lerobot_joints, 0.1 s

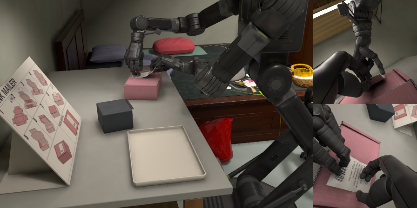R joints 53 39 -50 81 75 -80 -41, 506 -224 888, -7 -22 -97, 33 92 -23, 27, tips 15 25 124, 23 66 124, 6 68 124, -10 40 66, -21 39 60. L joints 38 -7 -93 79 -56 -78 100, 433 -200 902, 80 -22 -56, -57 5 -82, 0, tips 14 -40 124, 24 -52 126, 6 -54 124, -10 -42 59, -22 -41 54. Torso joints 340. Base. Camera 354 1215 1333, 5 -92 -40, -100 -4 -3
{"right_j1.pos": 53.0, "right_j2.pos": 38.8, "right_j3.pos": -50.0, "right_j4.pos": 81.3, "right_j5.pos": 74.5, "right_j6.pos": -79.8, "right_j7.pos": -40.9, "right_grip.pos": 28, "right_thumb_x.pos": 15.0, "right_thumb_y.pos": 25.2, "right_thumb_z.pos": 124.1, "right_index_x.pos": 23.3, "right_index_y.pos": 65.9, "right_index_z.pos": 124.5, "right_middle_x.pos": 6.2, "right_middle_y.pos": 67.5, "right_middle_z.pos": 124.5, "right_ring_x.pos": -9.6, "right_ring_y.pos": 40.2, "right_ring_z.pos": 66.4, "right_little_x.pos": -21.3, "right_little_y.pos": 39.0, "right_little_z.pos": 60.1, "left_j1.pos": 38.1, "left_j2.pos": -6.9, "left_j3.pos": -92.5, "left_j4.pos": 79.4, "left_j5.pos": -55.7, "left_j6.pos": -78.1, "left_j7.pos": 100.1, "left_grip.pos": 0, "left_thumb_x.pos": 14.2, "left_thumb_y.pos": -40.2, "left_thumb_z.pos": 123.9, "left_index_x.pos": 23.7, "left_index_y.pos": -52.1, "left_index_z.pos": 125.7, "left_middle_x.pos": 6.0, "left_middle_y.pos": -53.9, "left_middle_z.pos": 124.5, "left_ring_x.pos": -10.4, "left_ring_y.pos": -41.7, "left_ring_z.pos": 59.1, "left_little_x.pos": -21.6, "left_little_y.pos": -40.6, "left_little_z.pos": 53.7, "t1.pos": 340.2, "forward.pos": 0.0, "left.pos": 0.0, "turn_left.pos": 0.0}

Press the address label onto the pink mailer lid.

{"right_j1.pos": 52.7, "right_j2.pos": 38.6, "right_j3.pos": -50.5, "right_j4.pos": 80.6, "right_j5.pos": 74.1, "right_j6.pos": -79.7, "right_j7.pos": -41.1, "right_grip.pos": 37, "right_thumb_x.pos": 14.9, "right_thumb_y.pos": 25.1, "right_thumb_z.pos": 124.1, "right_index_x.pos": 24.4, "right_index_y.pos": 78.7, "right_index_z.pos": 126.4, "right_middle_x.pos": 7.2, "right_middle_y.pos": 74.0, "right_middle_z.pos": 127.5, "right_ring_x.pos": -9.7, "right_ring_y.pos": 40.2, "right_ring_z.pos": 66.4, "right_little_x.pos": -21.1, "right_little_y.pos": 38.7, "right_little_z.pos": 59.7, "left_j1.pos": 38.1, "left_j2.pos": -7.0, "left_j3.pos": -92.5, "left_j4.pos": 79.5, "left_j5.pos": -55.6, "left_j6.pos": -78.1, "left_j7.pos": 100.0, "left_grip.pos": 0, "left_thumb_x.pos": 14.7, "left_thumb_y.pos": -42.2, "left_thumb_z.pos": 123.4, "left_index_x.pos": 23.3, "left_index_y.pos": -50.1, "left_index_z.pos": 125.2, "left_middle_x.pos": 5.8, "left_middle_y.pos": -52.7, "left_middle_z.pos": 124.4, "left_ring_x.pos": -10.6, "left_ring_y.pos": -42.0, "left_ring_z.pos": 58.8, "left_little_x.pos": -21.1, "left_little_y.pos": -40.0, "left_little_z.pos": 54.1, "t1.pos": 339.9, "forward.pos": 0.1, "left.pos": 0.0, "turn_left.pos": 0.0}
